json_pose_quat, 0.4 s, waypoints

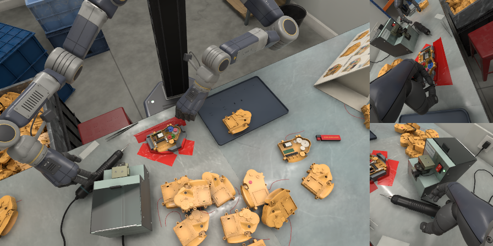R 562 -435 82, -23 20 -95, 85 51 -10, 60, tips 15 10 124, 23 84 125, 6 85 125, -10 40 66, -21 39 60. L 447 -71 39, 1 0 -100, -43 90 -1, 0, tips 18 -35 106, 19 -54 108, 7 -43 69, -10 -41 61, -22 -40 55. Base. Camera 883 -178 738, -50 11 -86, 28 96 -4
{"right": {"position": [0.562, -0.435, 0.082], "rotation": [0.153, -0.494, -0.855, -0.028], "gripper": 0.060, "thumb": [0.015, 0.010, 0.124], "index": [0.023, 0.084, 0.125], "middle": [0.006, 0.085, 0.125], "ring": [-0.010, 0.040, 0.066], "little": [-0.021, 0.039, 0.060]}, "left": {"position": [0.447, -0.071, 0.039], "rotation": [0.003, -0.220, 0.975, -0.003], "gripper": 0.000, "thumb": [0.018, -0.035, 0.106], "index": [0.019, -0.054, 0.108], "middle": [0.007, -0.043, 0.069], "ring": [-0.010, -0.041, 0.061], "little": [-0.022, -0.040, 0.055]}, "base": [0.000, 0.000, 0.000]}

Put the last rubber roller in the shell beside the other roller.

{"right": {"index": [0.024, 0.085, 0.125], "little": [-0.021, 0.040, 0.059]}, "left": {"position": [0.470, -0.110, 0.038], "rotation": [-0.007, -0.429, 0.903, 0.026], "thumb": [0.018, -0.037, 0.105], "index": [0.019, -0.052, 0.107], "little": [-0.021, -0.040, 0.056]}}
